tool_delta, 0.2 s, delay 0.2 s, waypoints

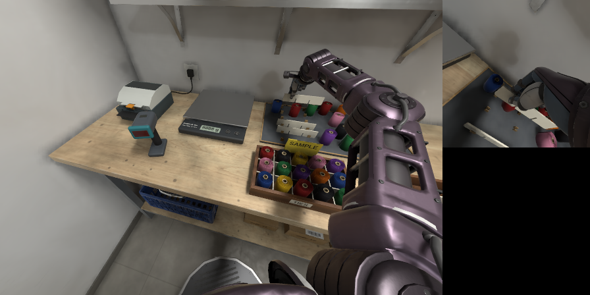R 314 325 617, 2 100 9, 25 -9 96, 0, tips 13 34 104, 20 43 106, 6 43 105, -8 34 50, -18 34 44. Base. Camera 461, 0 73 68, 100 0 0

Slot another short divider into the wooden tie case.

R500500496500500500501t504530483i494483491m497484490r500500500l500500499 B500500500
